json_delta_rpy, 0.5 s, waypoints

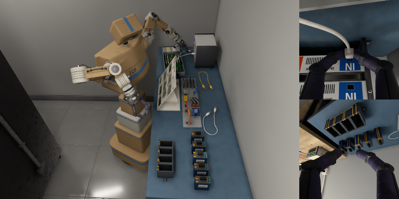R 433 -416 325, 56 -5 -83, 9 100 0, 25, tips 0 -21 146, 0 21 146. L 219 723 73, 59 31 -75, -47 89 0, 9, tips 0 14 145, 0 -12 146. Base. Camera 940 -1086 1248, -41 59 -69, 85 52 -6

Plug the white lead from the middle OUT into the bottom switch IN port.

{"right": {"position": {"x": -0.6, "y": -0.2, "z": 0.2}, "rotation": {"roll": 0.1, "pitch": -0.1, "yaw": 0.0}, "thumb": {"thumb_x": 0.0, "thumb_y": 0.2, "thumb_z": 0.0}, "index": {"index_x": 0.0, "index_y": 0.3, "index_z": 0.5}}, "left": {"position": {"x": 0.7, "y": -0.1, "z": -1.4}, "rotation": {"roll": 0.4, "pitch": 0.0, "yaw": 0.0}, "grip": 0.00, "thumb": {"thumb_x": 0.0, "thumb_y": -21.9, "thumb_z": -11.3}, "index": {"index_x": 0.0, "index_y": 32.1, "index_z": -19.0}}, "base": {"forward": 0.0, "left": -0.1, "turn_left": 0.0}}
